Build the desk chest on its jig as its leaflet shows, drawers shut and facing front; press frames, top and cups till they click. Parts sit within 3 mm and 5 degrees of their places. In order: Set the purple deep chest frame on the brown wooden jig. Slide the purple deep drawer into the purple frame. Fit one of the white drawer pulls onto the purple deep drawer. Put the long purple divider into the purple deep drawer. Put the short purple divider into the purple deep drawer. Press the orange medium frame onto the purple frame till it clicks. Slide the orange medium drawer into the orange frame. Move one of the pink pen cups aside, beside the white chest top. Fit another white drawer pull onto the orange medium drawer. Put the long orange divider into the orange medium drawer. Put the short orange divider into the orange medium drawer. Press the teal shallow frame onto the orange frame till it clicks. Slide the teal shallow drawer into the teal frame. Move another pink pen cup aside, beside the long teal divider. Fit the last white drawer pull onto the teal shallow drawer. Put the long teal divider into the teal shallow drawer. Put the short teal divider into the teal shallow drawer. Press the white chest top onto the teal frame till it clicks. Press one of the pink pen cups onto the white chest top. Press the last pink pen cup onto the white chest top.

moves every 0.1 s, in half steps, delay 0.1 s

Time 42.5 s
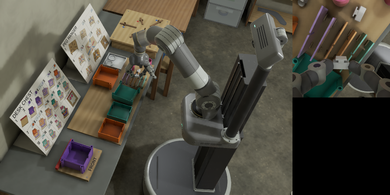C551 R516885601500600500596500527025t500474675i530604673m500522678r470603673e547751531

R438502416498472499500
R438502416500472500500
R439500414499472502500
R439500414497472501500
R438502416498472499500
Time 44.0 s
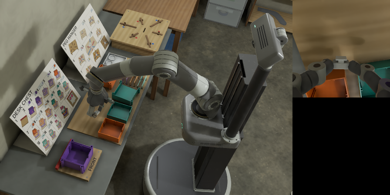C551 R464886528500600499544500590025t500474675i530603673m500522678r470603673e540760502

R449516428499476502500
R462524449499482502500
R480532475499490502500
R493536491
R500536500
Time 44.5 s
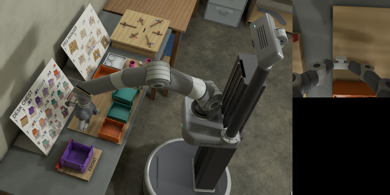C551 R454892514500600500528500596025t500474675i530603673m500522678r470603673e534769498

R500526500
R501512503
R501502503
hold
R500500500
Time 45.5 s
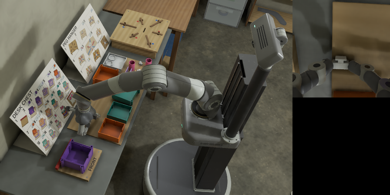C551 R455899514501600501529499596025t500473675i530602674m500521678r470602674e532772497

hold
hold
Rt500508498i500505497m500488496r500505497
R500500500t500503499i500502499m500496499r500502499
Rt500499500i500501500m500501500r500501500
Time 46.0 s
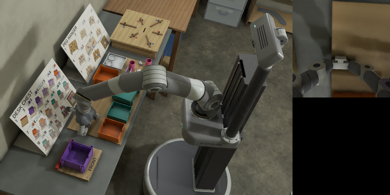C551 R455900514500600502529498596025t500473675i530602674m500522678r470602674e532772496

Rt500498500i500499500m500502500r500499500
Rt500496500m500503500
Rt500496500i500498502m500504500r500498501
Rt500495500i500510494m500507500r500510494
Rt500498500i500516489m500508500r500516489
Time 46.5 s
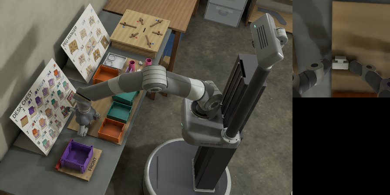C551 R454900514501600502529498596035t500468676i530603673m500526678r470603673e532772496

Ri500518487m500508500r500517488
Ri500514489r500514489
Ri500509492m500504501r500509492
Ri500505495m500502501r500506495
R500498500m500501501
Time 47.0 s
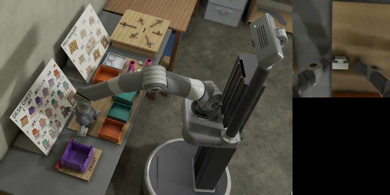C551 R454900514501600502529498596043t500467676i530622658m500533678r470623658e532772496

R500496500i500502499m500500501
R500492500m500498500
R500478500m500497499
R500464500
R500462500m500498500
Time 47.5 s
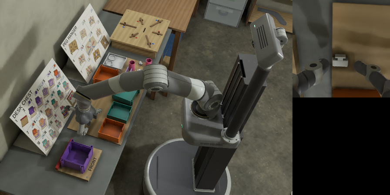C551 R454895514500600502529498596041t500467676i530625657m500532678r470625657e534769496

R500468500
R500482500
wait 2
Rt500499500
Rt500491504i500495504m500508503r500495504
Rt500472506i500485511m500524504r500485511
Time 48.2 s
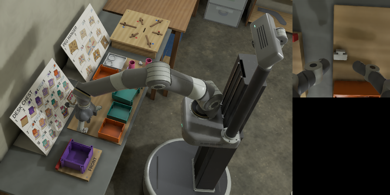C551 R454891514500600502529498596041t500467676i530624657m500531678r470624657e535767497

Rt500454503i500478515m500544502r500477515
Rt500451497i500473515m500545498r500473515
Rt500465495i500480511r500480511
Rt500481495m500519496
Rt500490497
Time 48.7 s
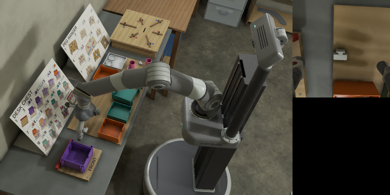C551 R454891514501600502529498596146t500414678i530594677m500583680r470593677e535767497

Rt500495498
Rt500501499i500495500m500497499r500495500
R500496500t500511500i500487500m500489500r500488500
R500492500t500511500m500489500
R500488500t500510499i500490499m500489499r500490499
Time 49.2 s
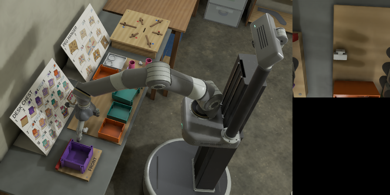C551 R454890514500600502529498596143t500415677i530581679m500581679r470582679e536767497

R500484500t500508499i500490499m500489499r500490499
R500482500500504500500t500507500i500489500m500489500r500489500
R500482500500508500500t500506500i500488500m500488500r500488500
R500484500500510500500t500507500i500488500m500487500r500488500
R500486500500510500500t500508499i500488500m500488500r500488500
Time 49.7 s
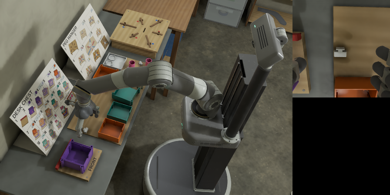C551 R454886514500600502533498595114t500427676i530565678m500564678r470565678e537765496

R500488500500512500500t500508499i500488500m500488500r500488500
R499490502500516500500t500509499i500488500m500488500r500488500
R500494500499520497500t500510500i500488500m500488500r500488500
R500496500499522497500t500511500i500488500m500488500r500488500
R497496501500524500500t500511500i500488500m500488500r500488500
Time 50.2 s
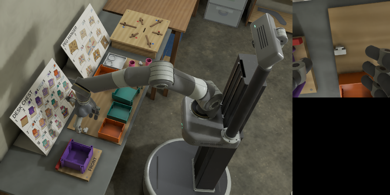C551 R455883514502600501547498588083t500439676i530546678m500545678r470547678e538765495

R500498500500526500500t500511500i500488500m500488500r500488500
R500500500500528500500t500512500i500488500m500488500r500488500
R497502501500528500500t500512500i500489500m500490500r500488500
R500504500500526500500t500512500i500495500m500495500r500495500
R500504500500528500500t500512500i500496500m500497500r500496500
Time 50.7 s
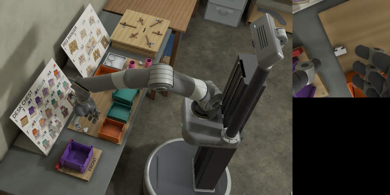C551 R454883514502600501568498573050t500455676i530529678m500528678r470529678e538767493

R500502500500528500500t500512500r500498500
R500502500500528500500t500508500i500499500m500499500r500499500
R499502502500528500500t500502499i500497499m500497499r500497499
R499504502500528500500t500503500i500499500m500499500r500499500
R500504500500528500500i500499500r500499500
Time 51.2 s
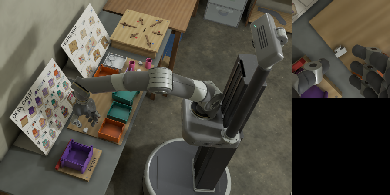C551 R454884514502600500586498552036t500467676i530526678m500526678r470526678e537769490

R500504500500526500500t500507499i500498500m500498500r500498500
R500502500501526503500t500502500i500501500m500501500r500501500
R499502502501528503500t500502500i500499500m500499500r500499500
R500504500500528500500i500501500m500501500r500501500
R498504499500528500500
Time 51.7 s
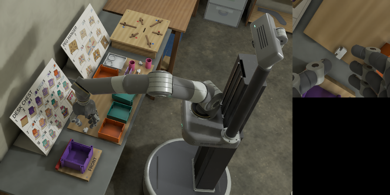C551 R454885514501600500596499527031t500471675i530525678m500525678r470525678e537771487

R500504500500528500500
R500502500500528500500
R499502502500528500500
R500504500500526500500
R500504500500526500500
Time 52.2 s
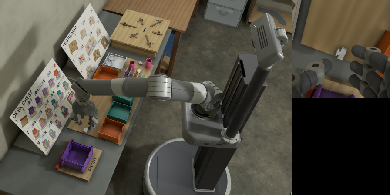C551 R454886514501600500600499500031t500471676i530526678m500526678r470526678e537774484

R500504500500524500500
R500504500500520500500
R500506500500518500500
R500508500500514500500
R500508500500512500500
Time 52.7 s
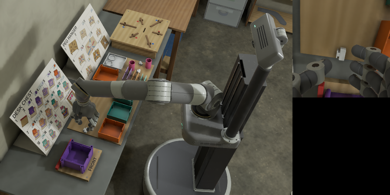C551 R454887514501600500598499479031t500471676i530526678m500526678r470526678e536776481

R499508502500510500500
R499508502500508500500
R500512500
R500516500
R500518500
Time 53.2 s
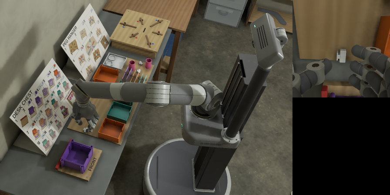C551 R454890514501600500596499472031t500471676i530526678m500526678r470526678e535778480

R500516500
R500512500
R500508500
R500504500
hold
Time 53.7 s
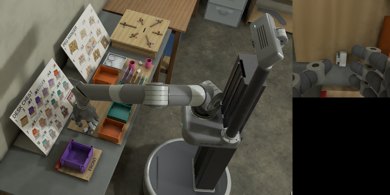C551 R453893514501600500596499472031t500471676i530526678m500526678r470526678e534780480

hold
R501508498501502503500
R501516498501504503500
R501522498
R500524500
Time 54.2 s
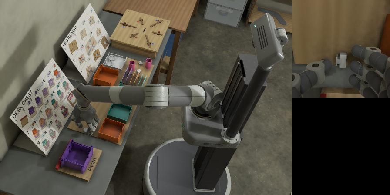C551 R454897514500600500596500471031t500471676i530526678m500526678r470526678e534781479

R500520500
R500514500
R500508500
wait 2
Rt500507500i500492500m500492500r500495500
Rt500510500i500491500m500491500
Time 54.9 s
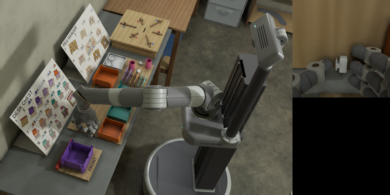C551 R453900514500600500596500471031t500472675i530526678m500526678r470526678e533783479

Rt500504500i500496500m500496500
Rt500504500i500496500m500496500r500495500
Rt500499500m500501500
Rt500501500i500501500r500501500
Rt500513495i500495498m500494498r500495498
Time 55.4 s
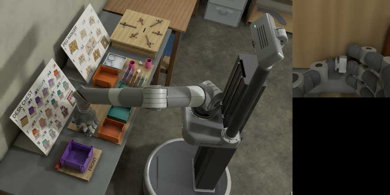C551 R453899514499600500596501471020t500477676i530518678m500519678r470519678e533783479

Rt500526488i500488495m500486495r500488495
Rt500533482i500483493m500481492r500483493
Rt500529485m500479492r500488495
Rt500525488m500474491r500493498
Rt500520491i500498500m500470490r500498500
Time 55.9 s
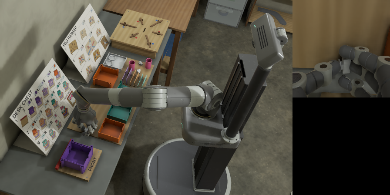C551 R453899514499600500596501471014t500488671i530502671m500525678r470504671e533783479

Rt500517492i500500501m500474492r500500501
Rt500514494i500502502m500476493r500502502
Rt500511495i500504502m500478493r500504502
R502500501t500506498i500506503m500481495r500506502
R502488501t500504499i500506503m500482495r500506502
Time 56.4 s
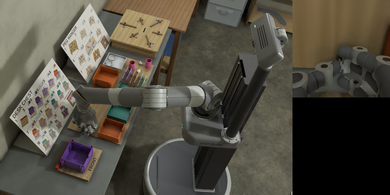C551 R453899514500600500596500471015t500487673i530504673m500525679r470505673e533783479

R502468494t500502499i500505502m500483495r500505502
R504446484t500502499i500504501m500485495r500504501
R509436467t500502499i500503501m500487496r500504501
R515436446t500505499i500501501m500483495r500501501
R518442426t500510497i500498500m500482494r500498500
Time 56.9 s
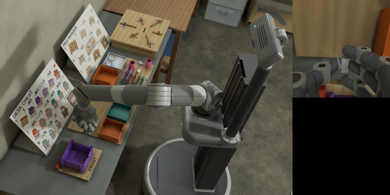C551 R455887508499600500596501471016t500482675i530511676m500521679r470512676e541775476

R518452415t500512496i500497499r500497499
R520462409t500512496i500498499m500486495
R521468407t500508497i500501500m500487495r500501500
R522472405t500505498i500503501m500488496r500503501e541502460
R522476405t500503500m500489497r500504502e540516451
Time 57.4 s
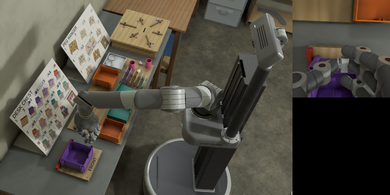C551 R460875484499600500596501470016t500483675i530509675m500521679r470510675e553772466

R521484414t500502500i500503502e536528445
R518494427i500502501m500490497e529532453
R511508451500498500500i500502501r500501501e517534462
R505522476t500503499m500493498r500502501e507534471
R501532492t500502499i500502501m500494498
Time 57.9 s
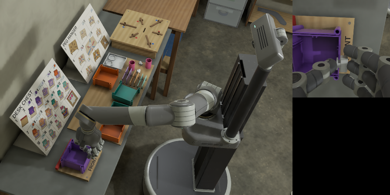C551 R465873464499600501596501471017t500480676i530513677m500520679r470514677e561780454

R501536498r500502500
R499526502t500502499i500502500
Rm500495499
R500502500t500502499i500501500
Rt500504498i500499500m500493498
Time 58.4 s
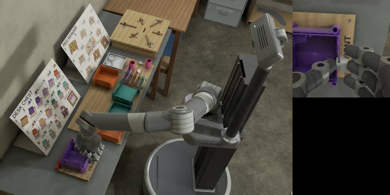C551 R465880464499600500596501471017t500479676i530515677m500520679r470516678e560783453

Rt500506498m500492498r500498500
Rt500507497i500498499m500492497
R499502502499500497500t500508497i500498499m500491497r500498499
R497504501500498496500t500507497m500492497
R496504500t500506498m500491497
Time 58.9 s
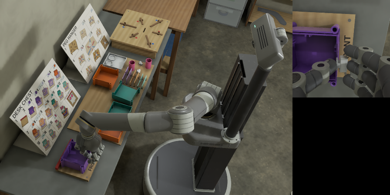C551 R465880464501600500596499471016t500480676i530513677m500520679r470514677e558783454

R497506501499500497500t500507498m500490497r500499500
R501508503t500508498i500498500m500489496
R499508502t500509497
R498506499t500508498i500499500m500490497
R497502501t500505498i500501500m500491497
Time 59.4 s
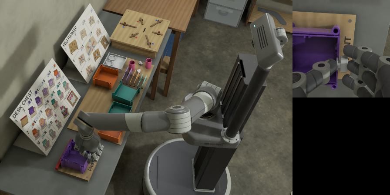C551 R464882464502600500596498472016t500481676i530511677m500520679r470513677e557784454

R495502502t500503499i500502500m500492497r500501500
Rt500501500i500503501r500502501
R497502501m500493498r500503501
R497506501
R500510500
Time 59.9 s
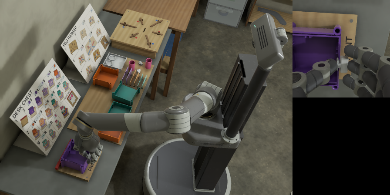C551 R464882464502600500596498472017t500480676i530514677m500521679r470515677e556785454

R503508499t500502499i500501500
R503508499m500494498
R503510499t500502499r500501500
R502510501
R502506501t500505499i500499500m500493498r500499500
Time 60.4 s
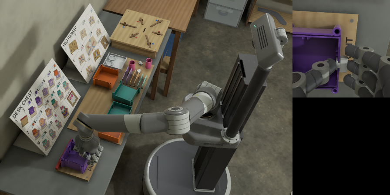C551 R464885464502600500596498472017t500479676i530515678m500520679r470516678e556786453

Rt500507497m500492497r500498499
Rt500508497i500498499
R500500500t500506498
Rm500491497
Rt500504499m500493498
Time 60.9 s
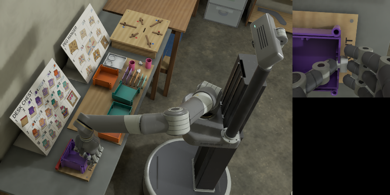C551 R464886464502600500596498472016t500480676i530513677m500520679r470515677e556786453

Rt500502499m500498499
Rt500499500i500501500m500501500r500501500
Rt500498500i500503500m500502500r500503500
Rt500497500i500505500m500503500r500504500
Rt500496500i500505501m500504500r500505501
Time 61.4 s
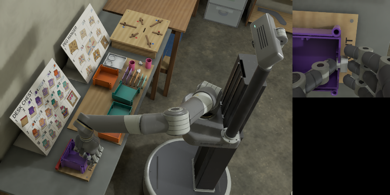C551 R464886464502600500596498472020t500479676i530514677m500522679r470516677e556786453

Rt500493500i500509501m500505499r500508501
Ri500508501m500503499
Ri500507501r500505501
hold
hold
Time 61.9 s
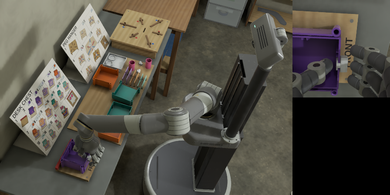C551 R464886464502600500596498472031t500472676i530525678m500526678r470525678e556786453

R500498500r500501500
hold
R500496500
R500492500
R500480500
